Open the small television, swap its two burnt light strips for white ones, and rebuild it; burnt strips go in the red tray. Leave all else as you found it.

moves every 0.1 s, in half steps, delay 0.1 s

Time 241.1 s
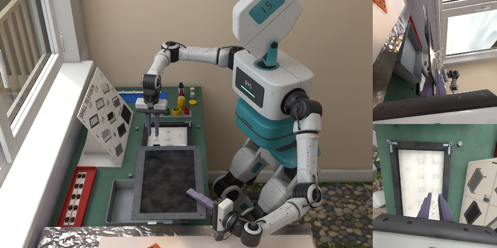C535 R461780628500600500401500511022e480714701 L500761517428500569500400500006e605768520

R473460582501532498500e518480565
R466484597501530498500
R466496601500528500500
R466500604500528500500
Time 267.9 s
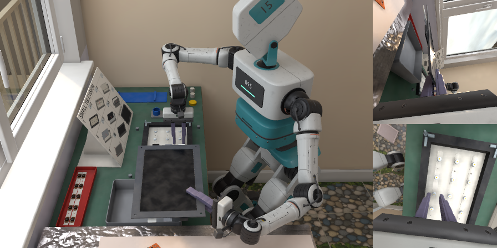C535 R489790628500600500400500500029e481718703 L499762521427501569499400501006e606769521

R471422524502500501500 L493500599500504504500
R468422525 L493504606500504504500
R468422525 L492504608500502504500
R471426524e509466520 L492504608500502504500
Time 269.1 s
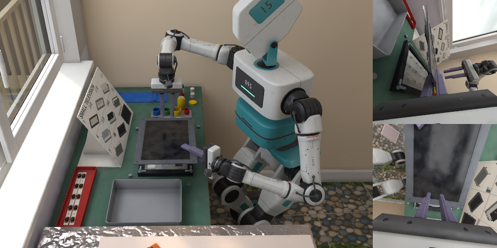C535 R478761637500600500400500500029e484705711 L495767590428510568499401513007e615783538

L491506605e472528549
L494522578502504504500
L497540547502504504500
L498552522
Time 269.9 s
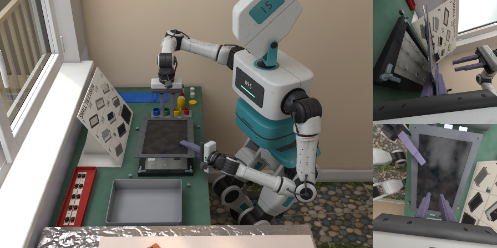C535 R478761637500600500400500500029e484705711 L493780611429512569500401517006e613789549

hold
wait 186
R500500500500500500510 L502496501
R499500494 L502498501
R492504464497500501500 L503500499
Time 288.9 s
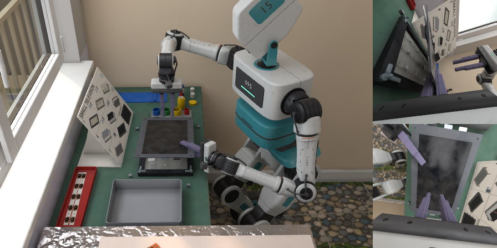C535 R478761637500600500400500500029e484705711 L493780611429512570500401517006e613789548

R485508429494500501500 L503500499
R483512410493500500500 L503502499
R480512403493500500500 L502502501
R478512399491500499500 L502500501
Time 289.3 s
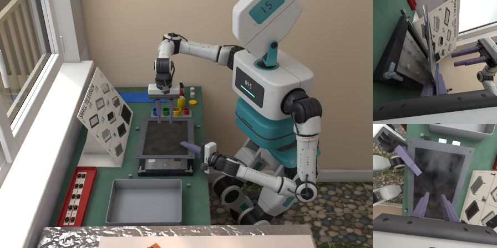C535 R475763627500600498400500500039e481706700 L493781611429512569500401517006e613789549

R478512399490500501500 L502498501
R477512401492500502500 L500498500
R479510400492500502500 L500500500
R479512400490500501500
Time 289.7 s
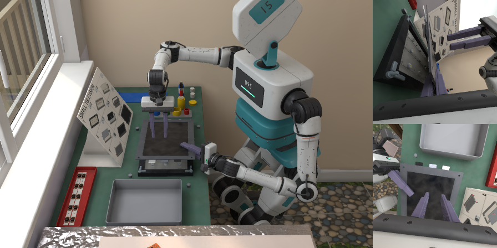C535 R469766602501600492400501499039e480707682 L494783611429512570500401517006e614789549

R478514402489500503500 L498496499
R481524413489500503500 L500494500
R485536429490500501500 L504494500
R489538460 L502494501
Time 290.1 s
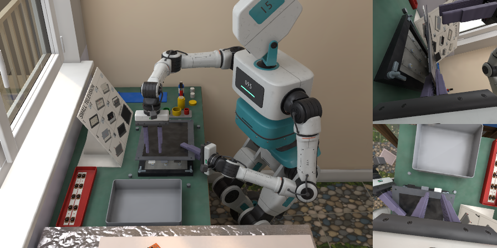C535 R465769583500599486400500499039e483710664 L493783611429512570500401517006e614789549

R496534488
R498532499
R499530502
R500518500
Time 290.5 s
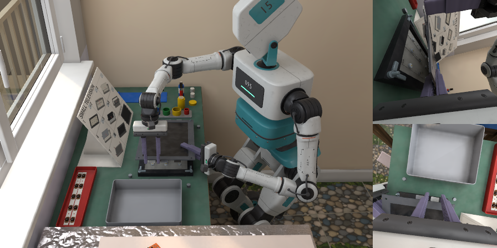C535 R464778576500599483400500499039e484715660 L494783611429512570500401517006e614789549

R500506500
hold
hold
hold
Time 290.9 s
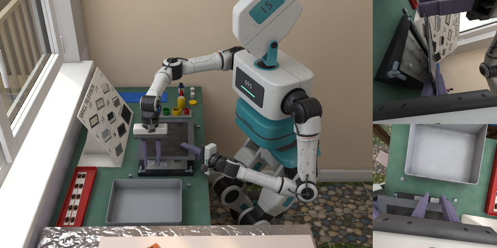C535 R463780576500599483400500500039e483716660 L494783611429512570500401517006e614789549

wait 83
L499494502
hold
hold
hold
hold
hold
hold
hold
hold
hold
hold
R500500500500500500461
hold
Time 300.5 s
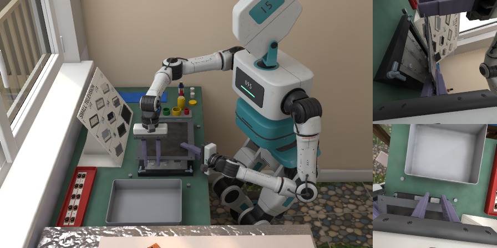C535 R463780576500599483400500500039e483716660 L493783611429512570500401517007e614789549

hold
hold
L500494500
hold
hold
R500498500
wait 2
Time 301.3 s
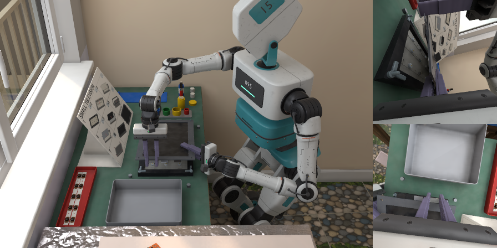C535 R463780576500598483400500500027e483716660 L493783611429512569500401517007e614789549

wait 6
R500500500500500500500
L500494500504500505513
hold
hold
hold
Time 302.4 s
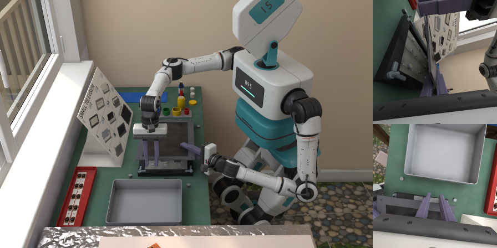C535 R463780576500599483400500500027e483716660 L493783611429512570500401517009e614789549

L511504493500500500500
L527504475497500498500
L543500461
L553494453499500497500
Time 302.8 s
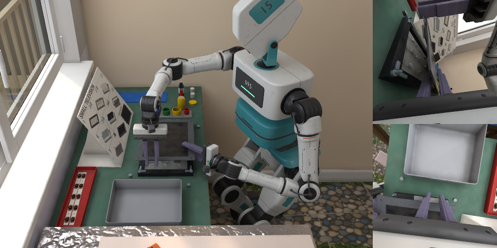C535 R463781576500599483400499500027e484716660 L496783608429511569501401517020e617788547

L556492448e561474477
L555492449
R501500498 L542492462
R501506498503500499500 L519496484
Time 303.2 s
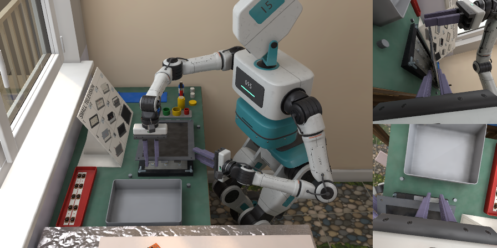C535 R463780576500599483400499500027e483716660 L508781597429512569500402517020e630782541

R499514497506500499500 L504500498
R499522497507500500500
R502526497509500501500
R501528498509500501500
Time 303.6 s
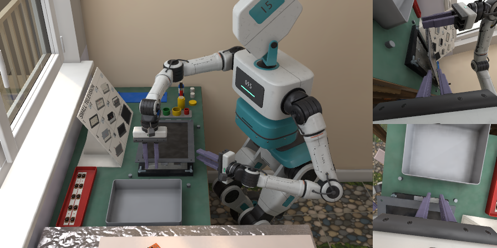C535 R463784576500599487400499500027e485717657 L510781594429512569500401517020e633781540

R500528500508500498500
R500528500508500498500
R500524500507500500500
R503518499504500500500
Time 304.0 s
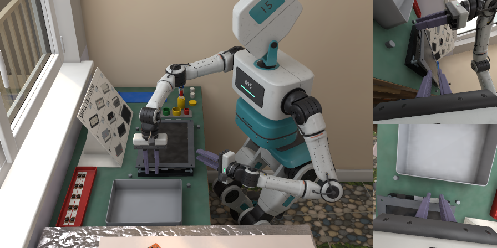C535 R463791575499600494400499500027e488719651 L510781594429512569500401517020e633781540

R502510501503500499500
hold
hold
hold
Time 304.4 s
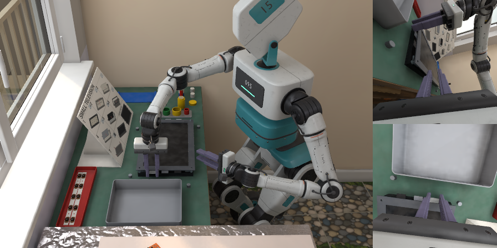C535 R463794575499600496400499500027e489721648 L510781594429512569500401517020e633781540

hold
hold
L499500497
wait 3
R502500501501500498500
R502504501
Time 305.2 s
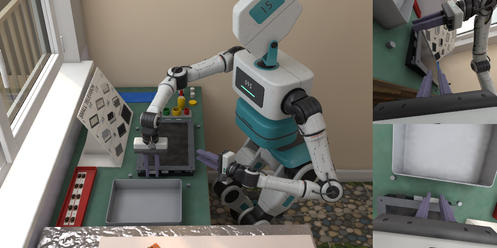C535 R463793575499600496400499500027e489721649 L510781594429512569500401517020e633781540

R502508501503500499500
R502508501503500499500
R502508501503500499500
R500508500503500499500
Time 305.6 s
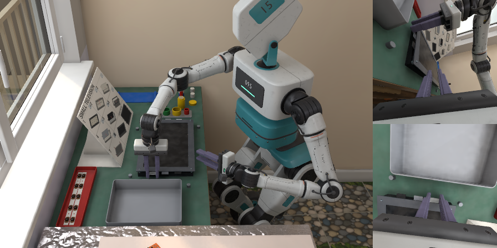C535 R463795576499600498400499500027e490721647 L510781594429512569500401517020e633781540

R500508500
R500506500501500498500
hold
hold
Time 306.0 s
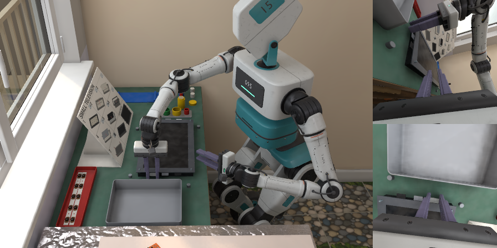C535 R463797576500600500400500500027e491722645 L510781594429512569500401517020e633781540

R500500500
hold
hold
hold
R500502500
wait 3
R500502500501500503512
hold
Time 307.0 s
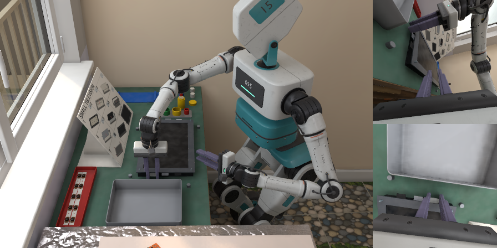C535 R463797576500600500400500500027e491723645 L510781594429512569500401517020e633781540

hold
hold
hold
R498498499500500500500
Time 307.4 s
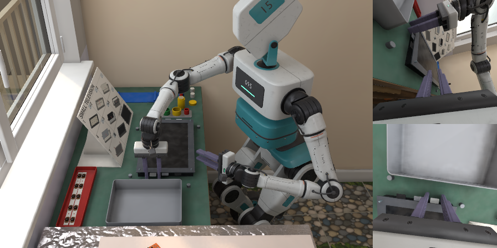C535 R463798576500600500400500500039e491723645 L510781594429512569500401517020e633781540

R498486499
R500464500
R513458501
R538472500
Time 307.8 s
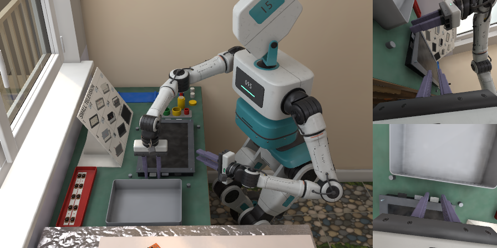C535 R463794576500600500400500500039e491721645 L510781594429512569500401517020e633781540

R554488500
R557498502502500501500
R546500502
R521500501
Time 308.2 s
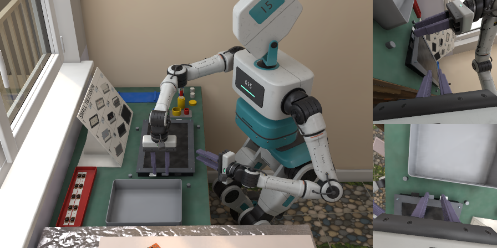C535 R473790576499600500400499500039e488718649 L510781594429512569500401517020e633781540

hold
hold
hold
R501510498499500497500
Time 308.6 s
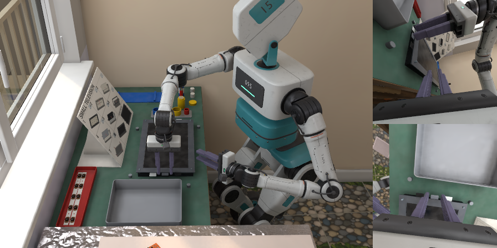C535 R476790576499600501400499500039e488718649 L510781594429512569500401517020e633781540

R501522498
R500530500
R500528500
R498518499
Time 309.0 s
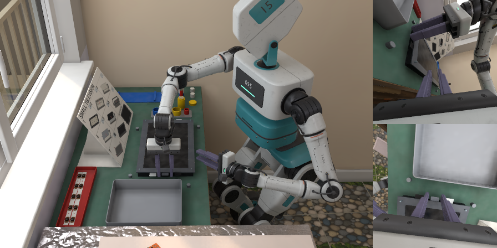C535 R476794576500600500400500500039e489721649 L510781594429512569500401517020e633781540

hold
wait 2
R499500502500500500461
hold
hold
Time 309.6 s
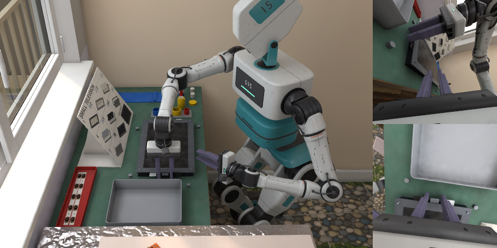C535 R476797575500600500400500500039e489722649 L510781594429512569500401517020e633781540

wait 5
R501500503
hold
hold
R501504503
hold
hold
hold
R500504500
hold
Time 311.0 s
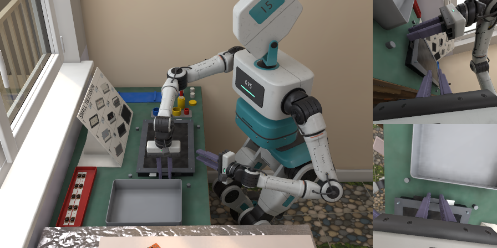C535 R476797576500600500400500500027e489722649 L510781594429512569500401517020e633781540

hold
R501502503
hold
hold
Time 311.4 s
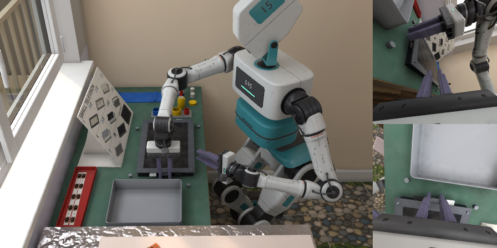C535 R476797576501600500400501500027e489722649 L510781594429512569500401517020e633781540

R499502502500502500500
hold
R499502502500504500500
hold
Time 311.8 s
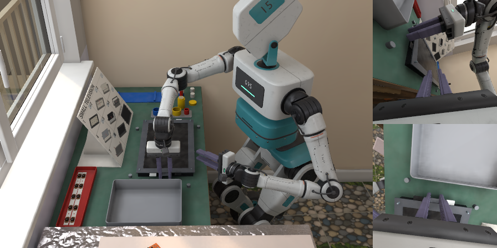C535 R476797576501600500400501500027e489722649 L510781594429512569500401517020e633781540

R499500502500506500500
hold
hold
R499500502500504500512 L500500500500500500514
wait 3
